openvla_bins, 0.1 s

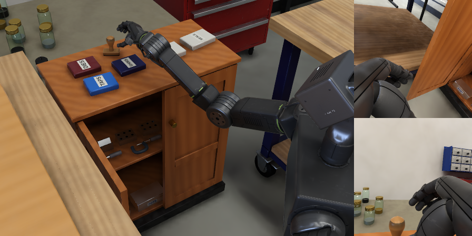R -200 -283 1489, -73 20 65, 1 -95 31, 49, tips 12 9 104, 17 69 106, 3 70 105, -10 70 103, -24 72 92. L 81 435 1268, -15 -7 99, 94 -32 12, 81, tips 13 10 103, 18 -89 104, 3 -89 105, -11 -90 102, -24 -88 86. Camera 1661, 2 -75 -66

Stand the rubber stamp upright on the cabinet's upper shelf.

128 126 131 127 128 128 154 128 128 128 128 128 128 128 128 128 128 128 128 128 128 128 128 128 128 128 128 128 255 128 128 128 128 128 128 128 128 128 128 128 128 128 128 128
